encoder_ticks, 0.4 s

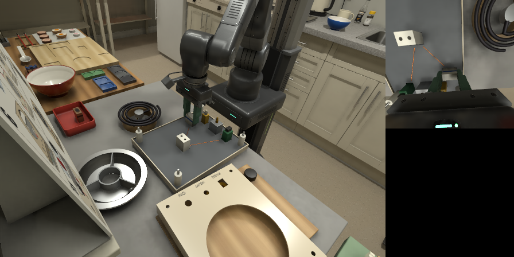R joints -22 27 104 0 49 23, 447 89 906, 0 1 -100, -2 -100 -1, 35. Torso joints 415. Base. Camera 841 507 1345, -53 -55 -65, -76 65 8
1795,2352,3228,2052,2609,2310,35,415,0,0,2048

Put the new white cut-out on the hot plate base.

1795,2358,3231,2052,2600,2311,25,415,0,0,2048
